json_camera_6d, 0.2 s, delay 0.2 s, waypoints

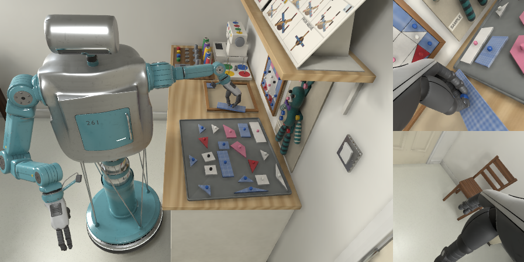R -454 353 971, -6 74 67, 32 65 -69, 96, tips 15 -12 123, 21 106 124, 4 106 125. L 199 -151 1551, -6 75 66, -96 -23 17, 7, tips 16 -35 125, 24 -57 125, 6 -56 126. Base. Camera 986, 6 -74 -67
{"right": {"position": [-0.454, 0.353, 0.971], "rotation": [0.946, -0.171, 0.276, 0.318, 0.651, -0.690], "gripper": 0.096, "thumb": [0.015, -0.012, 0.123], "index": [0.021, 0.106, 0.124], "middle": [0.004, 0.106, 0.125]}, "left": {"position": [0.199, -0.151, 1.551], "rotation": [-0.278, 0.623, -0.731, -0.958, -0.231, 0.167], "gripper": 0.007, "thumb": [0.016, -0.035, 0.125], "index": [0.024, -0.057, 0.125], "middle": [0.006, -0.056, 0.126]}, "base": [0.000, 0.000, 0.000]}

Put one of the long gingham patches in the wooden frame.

{"right": {"position": [-0.454, 0.353, 0.971], "rotation": [0.946, -0.170, 0.276, 0.318, 0.651, -0.690], "gripper": 0.096, "thumb": [0.015, -0.012, 0.123], "index": [0.021, 0.106, 0.124], "middle": [0.004, 0.106, 0.125]}, "left": {"position": [0.260, -0.181, 1.603], "rotation": [0.033, 0.673, -0.739, -0.998, -0.023, -0.065], "gripper": 0.000, "thumb": [0.016, -0.040, 0.123], "index": [0.024, -0.055, 0.125], "middle": [0.006, -0.054, 0.124]}, "base": [0.000, 0.000, 0.000]}
